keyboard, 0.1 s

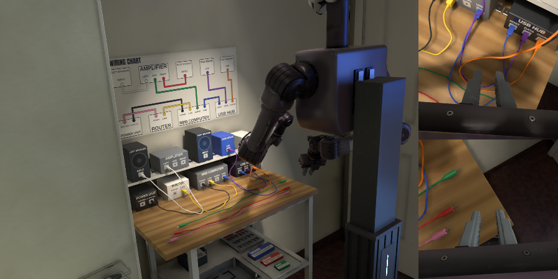R 413 631 1528, -9 84 53, 99 1 15, 22. L 215 540 1594, -45 85 29, 55 0 83, 19. Base. Camera 1565, -2 27 96, 100 7 0

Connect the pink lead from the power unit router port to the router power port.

R> a2 e3 L> a17 f9 s13 q3
